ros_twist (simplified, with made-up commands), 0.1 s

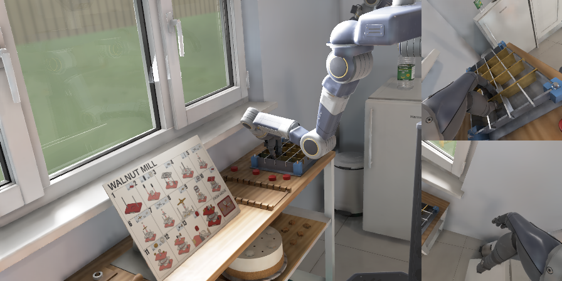R 460 -374 422, 0 0 -100, 100 0 0, 96, tips 15 -12 123, 21 106 124, 4 106 125, -13 107 122, -28 104 102. L 506 82 44, -3 -7 -100, -20 98 -6, 7, tips 15 -36 125, 24 -58 125, 7 -58 125, -10 -40 62, -21 -39 56. Base. Camera -590 1290 706, 74 -59 -33, -65 -75 -10

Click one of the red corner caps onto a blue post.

right_twist: {linear: {x: 0.000, y: 0.000, z: 0.000}, angular: {x: 0.00, y: 0.00, z: 0.00}}
right_gripper: {position: 0.096}
right_thumb: {thumb_x: 0.000, thumb_y: 0.000, thumb_z: 0.000}
right_index: {index_x: 0.000, index_y: 0.000, index_z: 0.000}
right_middle: {middle_x: 0.000, middle_y: 0.000, middle_z: 0.000}
right_ring: {ring_x: 0.000, ring_y: 0.000, ring_z: 0.000}
right_little: {little_x: 0.000, little_y: 0.000, little_z: 0.000}
left_twist: {linear: {x: 0.001, y: 0.002, z: 0.007}, angular: {x: 0.00, y: 0.00, z: 0.00}}
left_gripper: {position: 0.008}
left_thumb: {thumb_x: 0.000, thumb_y: 0.000, thumb_z: 0.000}
left_index: {index_x: 0.000, index_y: 0.000, index_z: 0.000}
left_middle: {middle_x: 0.000, middle_y: 0.000, middle_z: 0.000}
left_ring: {ring_x: 0.001, ring_y: 0.001, ring_z: 0.009}
left_little: {little_x: 0.000, little_y: 0.000, little_z: 0.000}
cmd_vel: {linear: {x: 0.000, y: 0.000}, angular: {z: 0.00}}
